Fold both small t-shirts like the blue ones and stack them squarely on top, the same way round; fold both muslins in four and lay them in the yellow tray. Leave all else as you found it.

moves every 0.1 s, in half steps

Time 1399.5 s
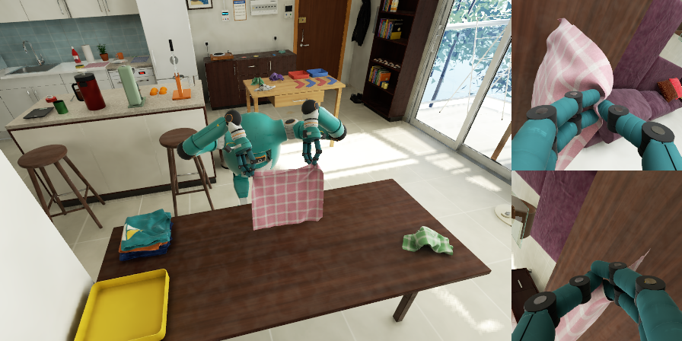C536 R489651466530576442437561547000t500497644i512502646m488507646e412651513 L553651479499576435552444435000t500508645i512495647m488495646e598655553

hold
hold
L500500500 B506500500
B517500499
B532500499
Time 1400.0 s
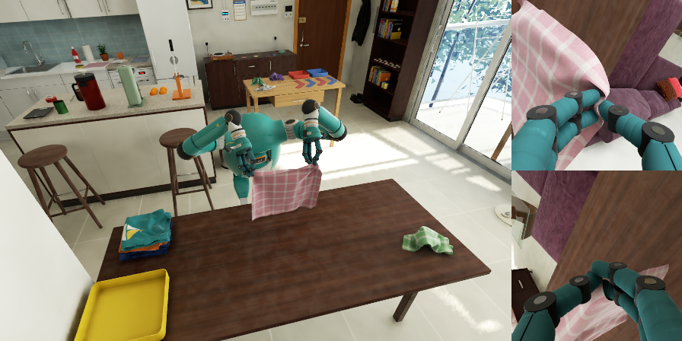C536 R489650464530575441437562547000t500497644i512502646m488507646e413651510 L553650478499575434551444435000t500508645i512495647m488495646e599655550

B545500499
B554501498
B559501498
B559500498
B554500498
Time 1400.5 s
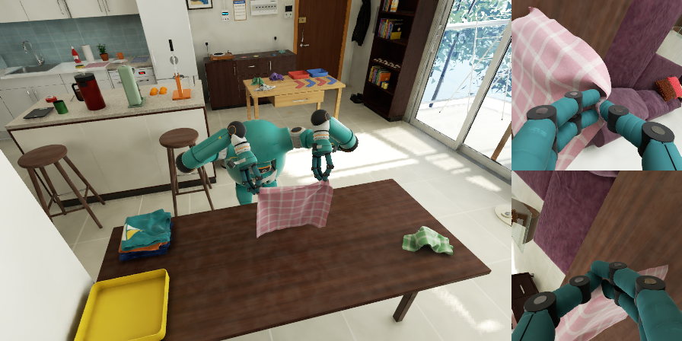C536 R494651435529576441437561548000t500497644i512502646m488507646e418651483 L559651448499576435551444435000t500508645i512495647m488495646e604655521

B545500499
B533500499
B519500499
hold
hold
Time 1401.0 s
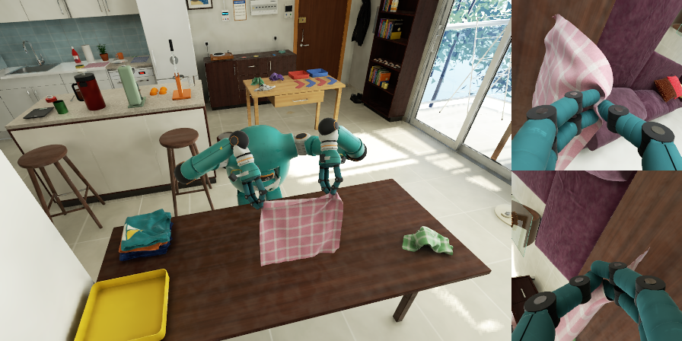C536 R497651419529576442437561548000t500497644i512502646m488507646e421651468 L561651432498576435551445434000t500508645i512495647m488495646e607655505

hold
hold
hold
hold
hold
